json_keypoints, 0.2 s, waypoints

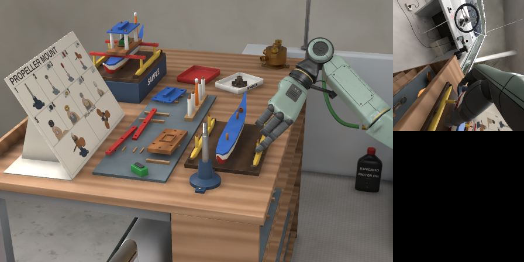R 453 55 76, 55 12 -83, -17 99 3, 60, tips 19 4 151, 19 112 152, 8 53 90, -13 48 80. Base. Camera -31 1499 804, 39 -82 -42, -91 -42 -1
{"arm": {"points": [387.1, 40.9, 175.3, 459.3, 15.8, 74.7, 446.1, 94.2, 77.1], "thumb": [18.9, 3.8, 151.0], "index": [19.0, 112.4, 151.6], "middle": [8.0, 52.5, 89.6], "ring": [-13.3, 48.3, 79.7]}, "base": [0.0, 0.0, 0.000]}

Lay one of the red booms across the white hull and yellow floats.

{"arm": {"points": [387.0, 40.9, 175.3, 461.2, 4.6, 74.3, 444.2, 105.3, 77.4], "thumb": [19.8, -12.5, 148.0], "index": [19.8, 125.0, 148.8], "middle": [7.9, 52.5, 89.6], "ring": [-13.3, 48.3, 79.8]}, "base": [0.2, 0.0, 0.000]}
